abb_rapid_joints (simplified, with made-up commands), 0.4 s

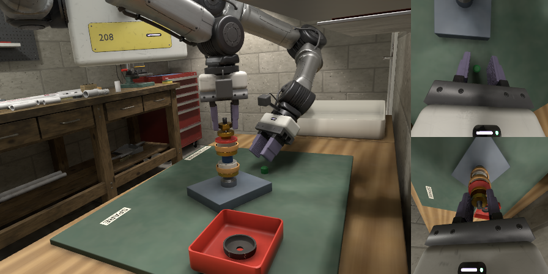R joints 93 -6 -114 100 -91 66 -53, 359 129 177, 0 0 -100, 35 94 0, 29. L joints 0 71 -43 123 -91 35 -60, 292 256 70, 11 -70 -71, -99 -15 0, 35. Torso joints 556. Base. Camera 920 -123 306, -91 33 -25, 36 93 -8
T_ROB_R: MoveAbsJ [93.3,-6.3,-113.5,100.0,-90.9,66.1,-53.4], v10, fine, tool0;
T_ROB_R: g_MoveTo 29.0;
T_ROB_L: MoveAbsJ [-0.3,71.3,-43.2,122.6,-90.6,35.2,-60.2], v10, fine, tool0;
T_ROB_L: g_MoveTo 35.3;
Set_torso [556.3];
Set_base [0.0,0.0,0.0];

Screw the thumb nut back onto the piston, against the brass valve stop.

T_ROB_R: MoveAbsJ [92.9,-6.3,-113.4,99.9,-91.1,66.3,4.0], v10, fine, tool0;
T_ROB_R: g_MoveTo 22.9;
T_ROB_L: MoveAbsJ [-0.3,71.3,-43.2,122.5,-90.5,35.2,-60.3], v10, fine, tool0;
Set_torso [557.6];
